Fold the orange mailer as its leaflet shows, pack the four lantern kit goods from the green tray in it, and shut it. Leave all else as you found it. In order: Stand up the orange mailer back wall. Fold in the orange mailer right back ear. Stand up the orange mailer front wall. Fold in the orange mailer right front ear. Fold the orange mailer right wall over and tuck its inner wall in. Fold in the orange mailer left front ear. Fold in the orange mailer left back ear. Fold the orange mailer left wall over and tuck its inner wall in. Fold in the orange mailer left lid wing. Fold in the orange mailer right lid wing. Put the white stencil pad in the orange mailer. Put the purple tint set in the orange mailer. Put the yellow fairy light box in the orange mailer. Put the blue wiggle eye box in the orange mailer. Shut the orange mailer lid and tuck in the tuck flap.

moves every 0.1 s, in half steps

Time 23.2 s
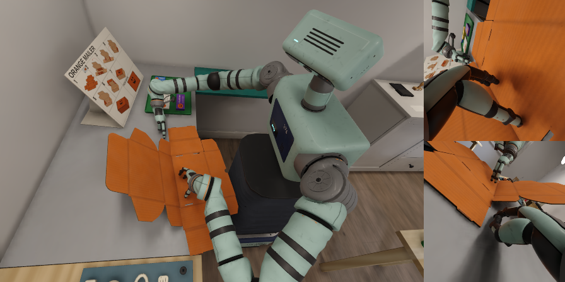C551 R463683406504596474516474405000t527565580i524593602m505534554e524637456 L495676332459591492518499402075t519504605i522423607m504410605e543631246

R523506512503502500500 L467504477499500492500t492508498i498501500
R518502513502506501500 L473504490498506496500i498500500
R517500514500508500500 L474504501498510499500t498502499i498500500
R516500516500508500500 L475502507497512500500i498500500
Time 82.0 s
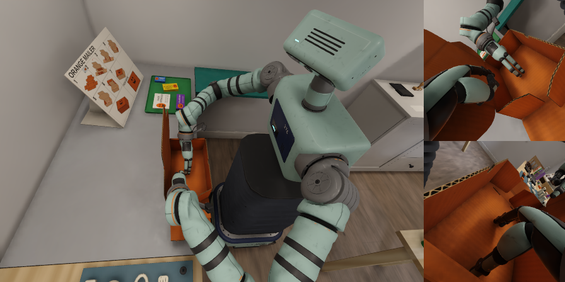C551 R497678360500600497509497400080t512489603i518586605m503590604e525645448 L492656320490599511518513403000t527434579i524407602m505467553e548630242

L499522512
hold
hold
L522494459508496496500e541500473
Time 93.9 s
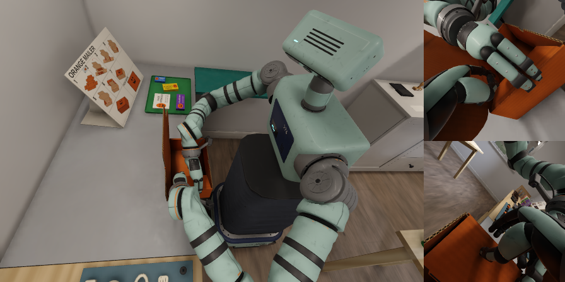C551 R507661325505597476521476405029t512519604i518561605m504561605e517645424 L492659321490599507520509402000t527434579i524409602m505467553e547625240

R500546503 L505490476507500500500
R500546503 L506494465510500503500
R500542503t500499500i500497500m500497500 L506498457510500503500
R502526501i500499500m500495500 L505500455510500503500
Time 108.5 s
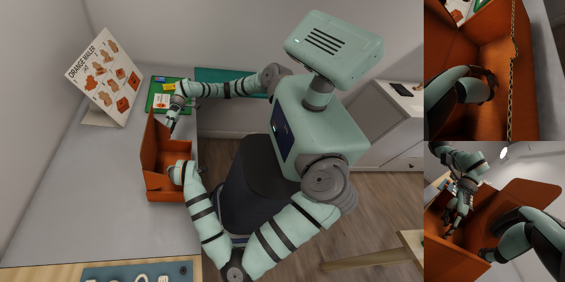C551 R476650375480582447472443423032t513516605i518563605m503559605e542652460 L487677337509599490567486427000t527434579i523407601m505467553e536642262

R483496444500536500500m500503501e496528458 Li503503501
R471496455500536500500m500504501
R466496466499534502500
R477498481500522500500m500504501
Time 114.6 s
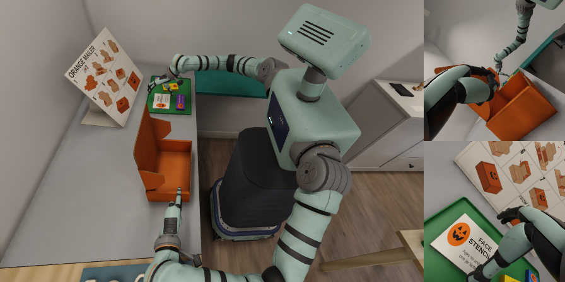C551 R454666456497600500400497491080t513482600i518597600m503598601e546630491 L491651303495576564506564424000t527434579i524408602m505467553e563645253

hold
R503520500
R503546500
R503554500500502500500
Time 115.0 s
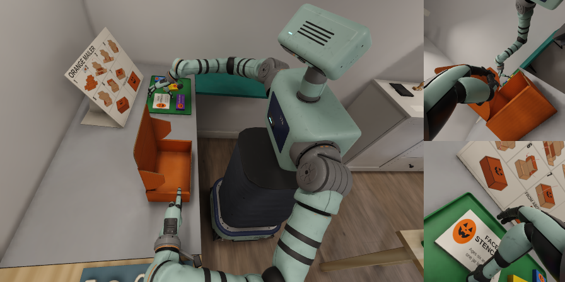C551 R454673456497600500400497492080t513482599i518597600m503598601e546632490 L491651303495576564506564424000t527434579i524408602m505467553e563645253

R503548500
R503526500
R501506498
hold
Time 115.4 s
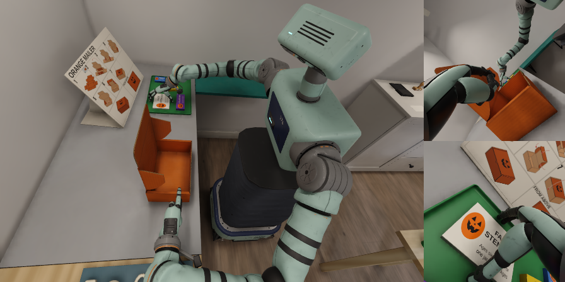C551 R454678455497600500400497492080t512482599i518597600m503598601e547636488 L491651303495576564506564424000t527434579i524408602m505467553e563645253

R503498500t500501500i500497502m500497502
Rt500507504i500491505m500491504
Rt500511505i500487505m500487504
Ri500487504m500487503
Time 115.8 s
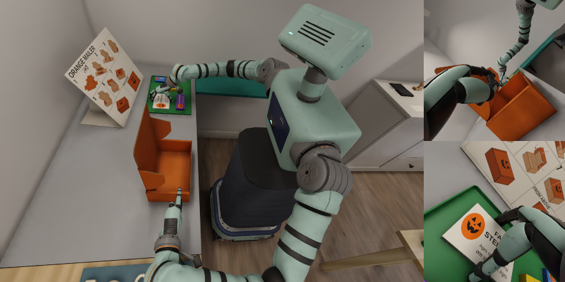C551 R455678455497600500400497492080t512486602i518587605m503591604e547636488 L491651303495576564506564424000t527434579i524408602m505467553e563645253

Ri500497501m500489501
Ri500497500m500492501
Rt501504502i500497501m500498501
Rt501510503i500493501m500497501
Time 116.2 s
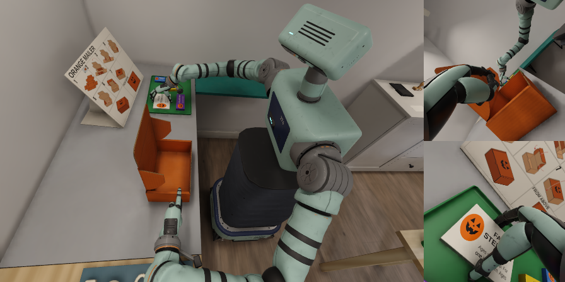C551 R455678455497600500400497492080t512487602i518584605m503586605e547636488 L491651303495576564506565424000t527434579i524408602m505467553e563645253

Rt501517504i499490502m500495501
Rt501519504i499489501m500494501
R502500501t501520505i499487501m500492501
R502482501
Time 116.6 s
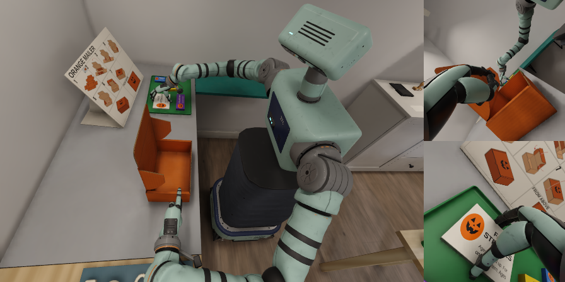C551 R455678455497600500400497492080t512490602i518584605m503585605e547636488 L491651303495576564506565424000t527434579i524408602m505467553e563645253

R502462501
R502448501499500502500t500518504i500486502
R503446500
R503466500
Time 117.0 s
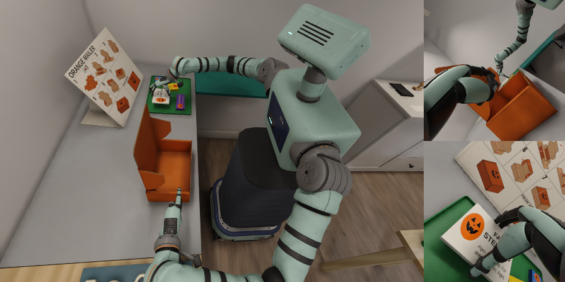C551 R455668455496600500400496492080t513490603i518583605m503584605e546631490 L491651303495576564506564424000t527434579i524408602m505467553e563645253

hold
hold
hold
hold
hold
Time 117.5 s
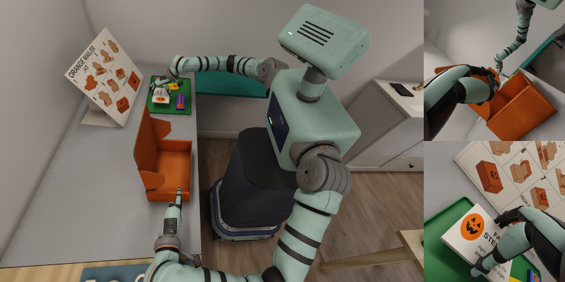C551 R454667455496600500400496492080t512490603i518583605m503584605e546630490 L491651303495576564506564424000t527434579i524408602m505467553e563645253

R504496501t499518503
hold
hold
R502496501
hold
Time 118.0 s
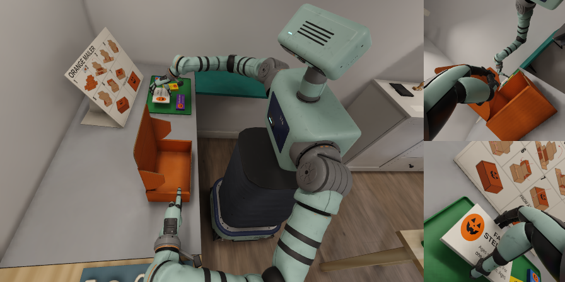C551 R455667456496600500400496492080t511490603i518583605m503584605e546630491 L491651303495576564506564424000t527434579i524408602m505467553e563645253

hold
R528488464501500498500
R554478428503502495500
R561474418502502494500
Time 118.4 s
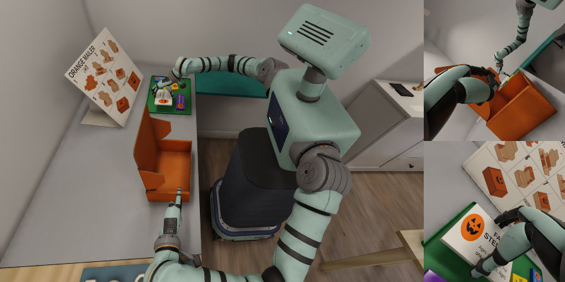C551 R459666450497600500400497493080t511490603i518583605m503584605e546630491 L491651303495576564506564424000t527434579i524408602m505467553e563645253

R561474418502500494500
R561476418502500494500
R561476418502500494500t501518504
R562476416502500494500
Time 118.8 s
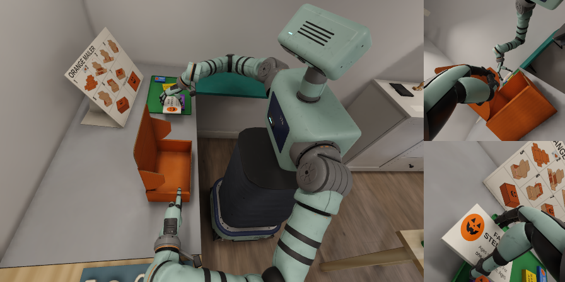C551 R474660430502600503400502493080t511490603i518583605m503584605e542629489 L491651303495576564506564424000t527434579i524408602m505467553e563645253

R562476416501500491500
R559476417501500491500e444504458
R559476417502502494500e438502449
R556478415
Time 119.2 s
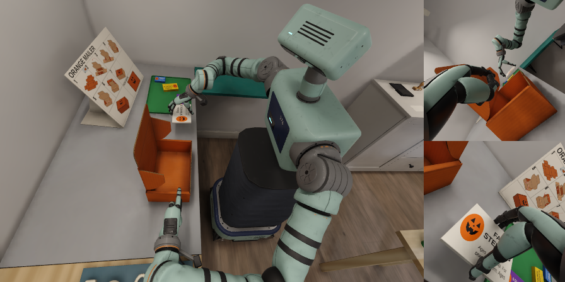C551 R487656411506600504400506494080t512490603i518583605m503584605e530629480 L491651303495576564506564424000t527434579i524408602m505467553e563645253

R550480413
R543484408500498500500
R536488405498498503500
R528492402495498507500e444494406
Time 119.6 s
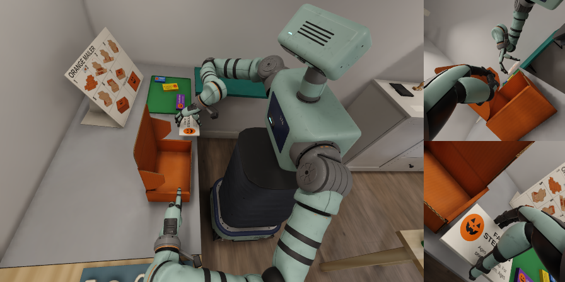C551 R496653391505600504400505494080t512490603i518583605m503584605e514625464 L491651303495576564506564424000t527434579i524408602m505467553e563645253

R524494401494498508500e449486402
R515494403494498508500e457474405
R503496406494498508500e472488409
R482496411495500507500e488512417
